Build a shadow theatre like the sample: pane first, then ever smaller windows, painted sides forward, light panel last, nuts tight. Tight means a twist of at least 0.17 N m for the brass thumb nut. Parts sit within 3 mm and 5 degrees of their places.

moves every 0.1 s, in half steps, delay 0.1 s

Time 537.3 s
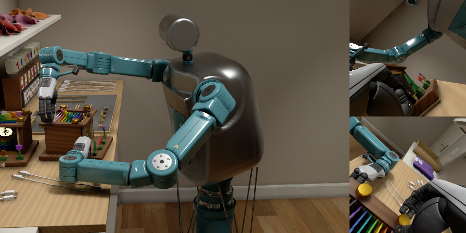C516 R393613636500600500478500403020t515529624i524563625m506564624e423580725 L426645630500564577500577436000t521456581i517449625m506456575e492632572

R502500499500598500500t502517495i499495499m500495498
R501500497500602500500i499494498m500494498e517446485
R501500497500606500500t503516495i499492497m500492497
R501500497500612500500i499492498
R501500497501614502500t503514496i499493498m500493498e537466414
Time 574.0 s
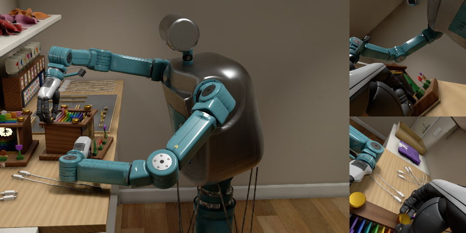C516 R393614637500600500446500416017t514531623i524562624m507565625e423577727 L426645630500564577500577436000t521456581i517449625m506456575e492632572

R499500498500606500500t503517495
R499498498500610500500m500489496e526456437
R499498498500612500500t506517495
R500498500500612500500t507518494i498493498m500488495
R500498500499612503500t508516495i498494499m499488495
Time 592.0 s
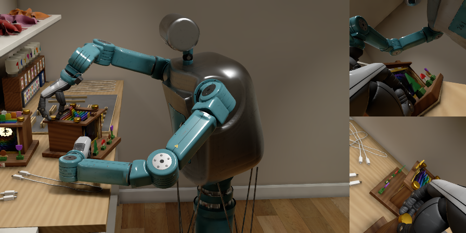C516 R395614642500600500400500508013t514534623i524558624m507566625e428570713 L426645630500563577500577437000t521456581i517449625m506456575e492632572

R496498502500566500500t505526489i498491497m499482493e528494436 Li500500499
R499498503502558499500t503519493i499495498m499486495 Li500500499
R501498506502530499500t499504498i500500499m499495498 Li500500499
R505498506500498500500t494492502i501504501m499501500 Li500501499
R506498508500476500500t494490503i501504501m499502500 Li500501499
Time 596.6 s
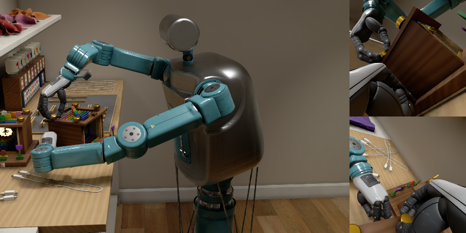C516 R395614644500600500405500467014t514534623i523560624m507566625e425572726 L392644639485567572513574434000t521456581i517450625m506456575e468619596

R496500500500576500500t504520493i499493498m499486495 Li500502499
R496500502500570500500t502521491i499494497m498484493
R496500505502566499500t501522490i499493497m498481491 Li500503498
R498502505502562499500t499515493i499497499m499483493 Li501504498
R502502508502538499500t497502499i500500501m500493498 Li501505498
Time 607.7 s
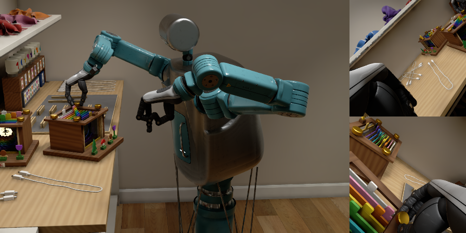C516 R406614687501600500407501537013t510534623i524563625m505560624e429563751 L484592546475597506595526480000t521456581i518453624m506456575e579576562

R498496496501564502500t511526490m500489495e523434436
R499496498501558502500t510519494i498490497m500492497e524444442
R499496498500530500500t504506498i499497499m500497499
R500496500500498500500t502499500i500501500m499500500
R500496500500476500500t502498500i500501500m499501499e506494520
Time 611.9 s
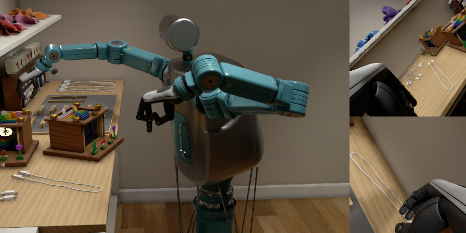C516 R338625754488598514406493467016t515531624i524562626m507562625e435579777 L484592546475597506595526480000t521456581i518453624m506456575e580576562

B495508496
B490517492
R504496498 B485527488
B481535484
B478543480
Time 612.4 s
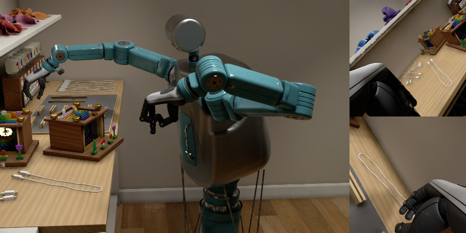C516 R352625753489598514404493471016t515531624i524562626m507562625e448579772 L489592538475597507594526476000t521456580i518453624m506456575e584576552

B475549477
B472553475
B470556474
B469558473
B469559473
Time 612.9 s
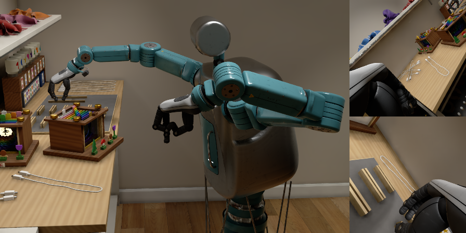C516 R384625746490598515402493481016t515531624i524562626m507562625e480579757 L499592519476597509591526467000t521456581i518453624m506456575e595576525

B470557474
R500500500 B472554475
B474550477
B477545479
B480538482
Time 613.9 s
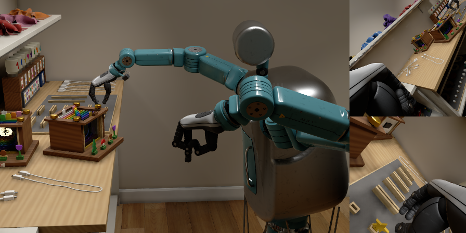C516 R421625735492598517401493493016t515531624i524562626m507562625e521579732 L508592496477597512586526457000t521456581i518453624m506456575e605576487

R504522498 B500500500
R509538491
R509548491
R503550496
R500544500
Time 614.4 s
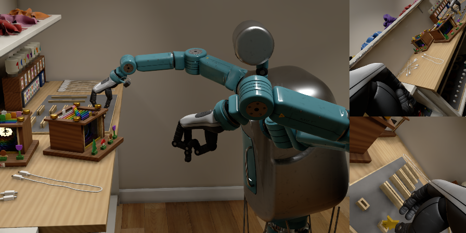C516 R422634733492598517401493493016t515531624i524562626m507562625e521583733 L508592496477597512586526457000t521456581i518453624m506456575e605576487

R502532499
R502518499
hold
hold
Rt500503500i500496500m500497500
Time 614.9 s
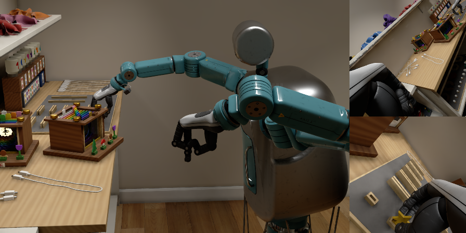C516 R422639733492598517401493493016t515531624i524562626m507562625e521584733 L508592496477597512586526457000t521456581i518453624m506456575e605576487

Rt500505500i500494500m500495500
Rt500505500i500493500m500495500
Rt500505500i500493499m500495500
Rt500505500i500493499m500495500
Rt500505500m500495500
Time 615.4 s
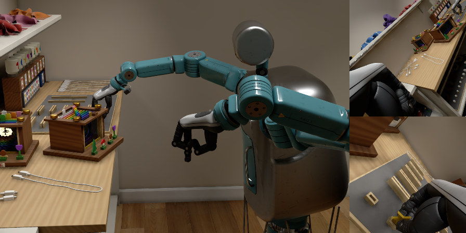C516 R422639733492598517401493493002t515537625i524554626m507555626e521584733 L508592496477597512586526457000t521456580i518453624m506456575e605576487

Rt500503499i500498499m500499499
Rt501509497i499496498m499497498
Rt501514494i498493497m499495496
Rt501515494m499493497
R500498500t501515495i497491497m500492497
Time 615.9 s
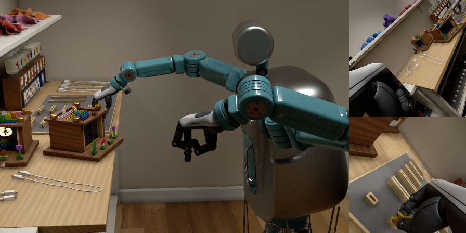C516 R422639733492598517401493493000t515539624i524553625m506554625e521584733 L508592496477597512586526457000t521456581i518453624m506456575e605576487

R500486500t502515495
R500474500
R500470500m499494496
R500476500
R500486500
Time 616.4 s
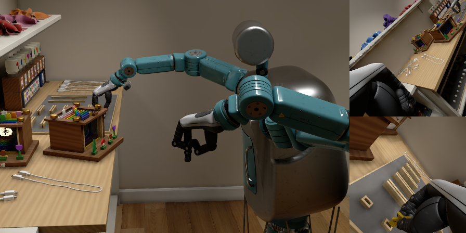C516 R422633733492598517401493493000t515539624i523552626m507553625e522583733 L508592496477597512586526457000t521456581i518453624m506456575e605576487

hold
hold
hold
R501488479501502502500e501482497
R501472454502502504500e503476496
R502454429505504506500e501470493
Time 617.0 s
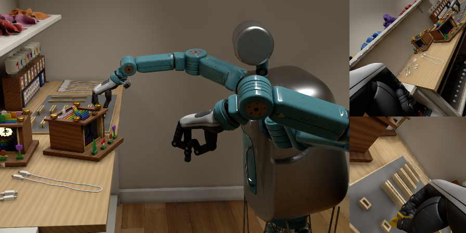C516 R422631730491598517401492493000t515539624i523553626m507553625e522580733 L508592496477597512586526457000t521456581i518453624m506456575e605576487

R504448412507506510500
R505442405510506515500
R505442405511508517500
R504442403512508519500
R506444402512508519500e478462462
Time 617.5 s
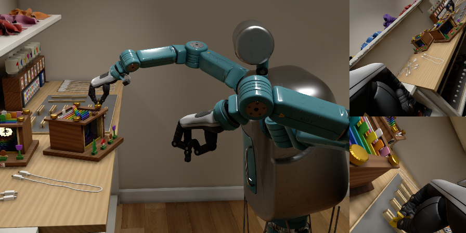C516 R422615705479594528402479498000t515539624i523553626m507553625e520572728 L508592496477597512586526457000t521456581i518453624m506456575e605575487

R508446402512510519500e476458454
R510448401512510519500e471460443
R513454399513510520500e469462435
R519462398512510519500
R526470397512508519500
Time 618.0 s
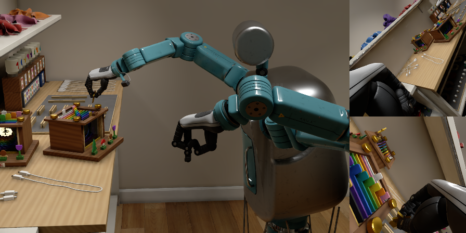C516 R424603681467586540407463503000t515539624i523553626m507553625e512561713 L508592496477597512586526457000t521456580i518453624m506456575e605576487

R530482397511508517500e471474418
R529500404510506515500m499494498
R526514419508506512500
R516528452505504506500
R506532481
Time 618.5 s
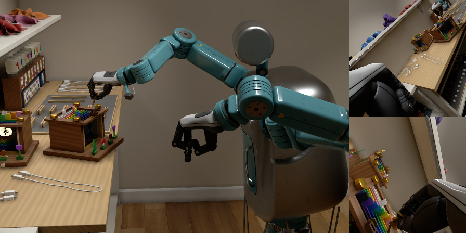C516 R430601657459577549413451505000t515539624i523553626m506554625e504559695 L508592496477597512586526457000t521456580i518453624m506456575e605576487

R501520497
hold
hold
R500502500502500504500
R502504499504502507500
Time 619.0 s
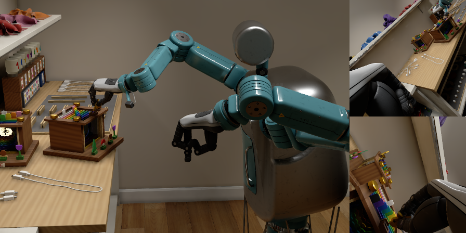C516 R431604656458576550414450505000t515539624i523553626m506554625e504560694 L508592496477597512586526457000t521456581i518453624m506456575e605576487

R502506499505504509500
R502506499505504509500
R504506498
R504504500
R504504500
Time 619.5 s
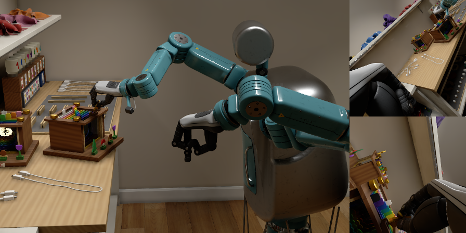C516 R431606656455572553417445505000t515539624i523553626m506554625e503561692 L508592496477597512586526457000t521456581i518453624m506456575e605576487

R504504500
R504504498
R504504498501500497500e502494495
R499502498498502492500
R495498498497506486500
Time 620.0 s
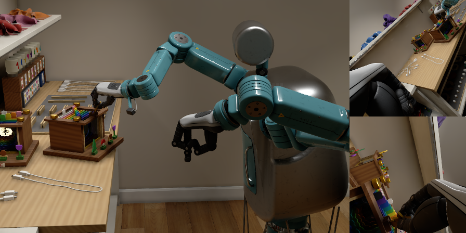C516 R432607655458573553415447506000t515539624i523553626m506553625e503561692 L508592496477597512586526457000t521456581i518453624m506456575e605576487

R488496499494508476500
R482496500495510469500
R480496501493512465500
R480496501492512466500
R483498502488510468500
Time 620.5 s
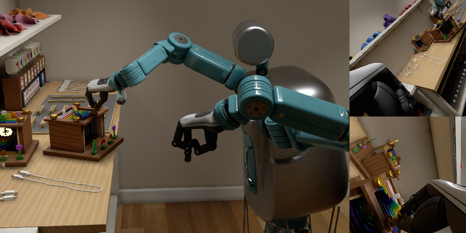C516 R428606655488585550405476518000t515539624i523553626m506553625e501562687 L508592496477597512586526457000t521456581i518453624m506456575e605576487

R484498504484508472500
R488496508479506481500
R493496513473504491500e504500525
R499498516469504500500e506498542
R502498517469504505500e510502554
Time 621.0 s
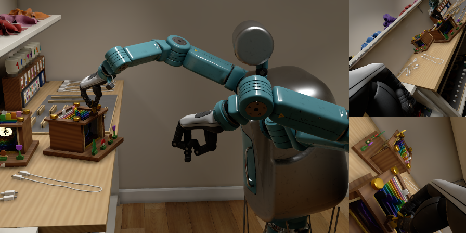C516 R427606657500595532404491526000t515539624i523553626m506553625e501563690 L508592496477597512586526457000t521456581i518453624m506456575e605576487

R503502514474504507500t501515494i498491496e510506551
R503504510480504506500e508506538
R503502505488502504500
hold
hold
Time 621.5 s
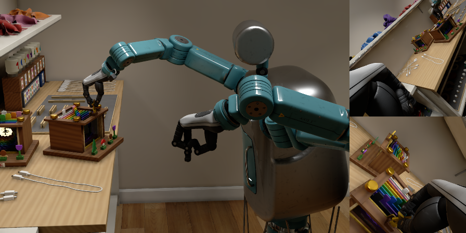C516 R428606659496598517405491529000t515539624i523552625m506554625e503564698 L508592496477597512586526457000t521456581i518453624m506456575e605576487

hold
R498504501502502499500
R497506499503502496500
R497510499503502496500
R499510498t501511496i499493498m500496498
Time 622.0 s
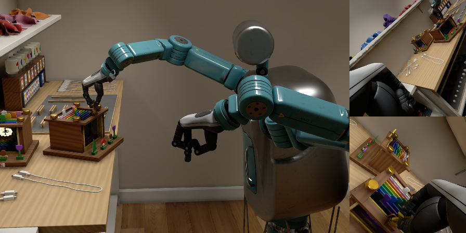C516 R427608659498598519405492530000t515539624i523552625m506554625e502565696 L508592496477597512586526457000t521456581i518453624m506456575e605576487

R500506500t500504499i500498499m500498499
Rt500499500i500501500m500501500
Rt500499500m500501500
Rt500498500i500502500m500502500
Rt500498500i500503500m500503500
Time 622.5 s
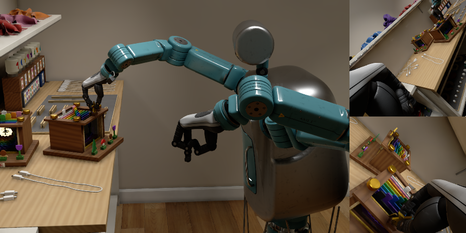C516 R427608659498598519405492530003t514537624i524554626m506555626e502565696 L508592496477597512586526457000t521456581i518453624m506456575e605576487

Rt500495500i500507500m500506500
Rt501496500
Rt501498500
hold
hold
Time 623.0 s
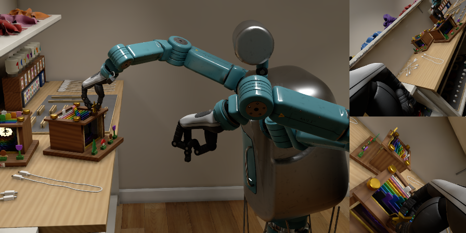C516 R427608659498598519405492530013t515533624i524561626m506561626e502565696 L508592496477597512586526457000t521456581i518453624m506456575e605576487

hold
hold
hold
hold
hold
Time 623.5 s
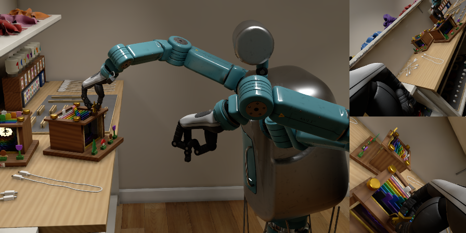C516 R427608659498598519405492530013t515533624i524561626m506561626e502565696 L508592496477597512586526457000t521456581i518453624m506456575e605576487

hold
hold
R500484500
R500468500t500498500i500502500m500502500
R500456500t500492500i500508500m500507500
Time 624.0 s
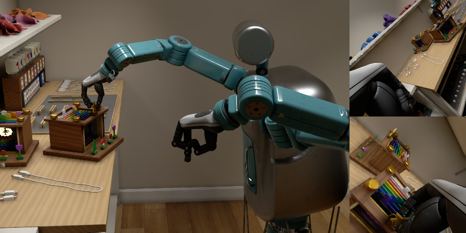C516 R427605659498598519405492530014t515533624i524561626m506561626e502564696 L508592496477597512586526457000t521456581i518453624m506456575e605576487

R504450500t500487500i500513500m500513500
R519438502t500483500i500516500m500516500
R540430504t500483500i500517500m500517500e523460510
R566438506i500511500
R585456508
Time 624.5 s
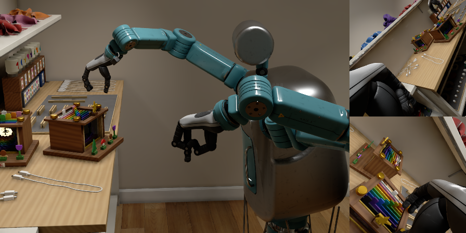C516 R436589659497598519405492530056t515512625i524583626m506583626e507556698 L508592496477597512586526457000t521456581i518453624m506456575e605576487

R588476509
R582486507
R563494504e523486527
R539496502
R519500502
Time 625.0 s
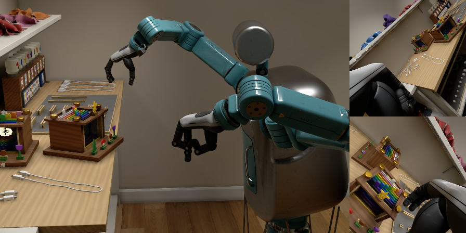C516 R454585660497598519405492530060t515510624i524584626m506584626e514552707 L508592496477597512586526457000t521456581i518453624m506456575e605576487

hold
hold
hold
hold
hold
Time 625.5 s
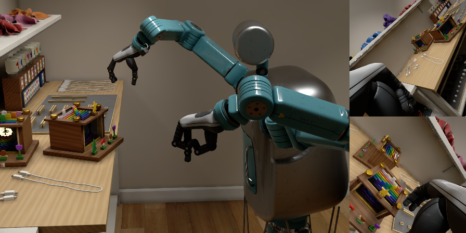C516 R455585661498598519405492530060t515510624i524584626m506584626e514552707 L508592496477597512586526457000t521456581i518453624m506456575e605576487

hold
hold
hold
hold
hold
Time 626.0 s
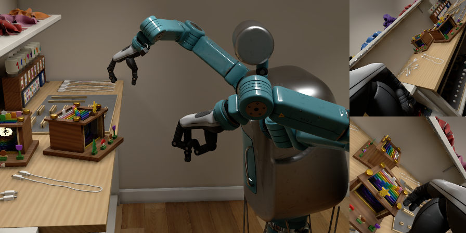C516 R455585661498598519405492530060t515510624i524584626m506584626e514552707 L508592496477597512586526457000t521456581i518453624m506456575e605576487

done
